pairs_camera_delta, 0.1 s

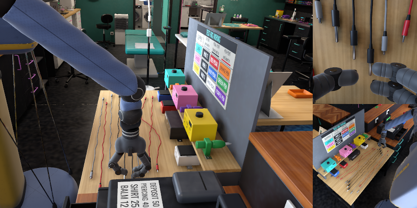R -100 269 953, -5 90 43, 100 2 8, 18, tips 0 -21 159, 15 20 160, -15 20 160. Base. Camera 1501, 5 -90 -43

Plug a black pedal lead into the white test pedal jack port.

position x=+12 y=+33 z=+2 rotation rx=+0.2 ry=-2.5 rz=-1.8 grip=-1 thumb thumb_x=+0 thumb_y=+0 thumb_z=+0 index index_x=+0 index_y=+0 index_z=+0 middle middle_x=+0 middle_y=+0 middle_z=+0 | base forward=+0 left=+0 turn_left=+0.0
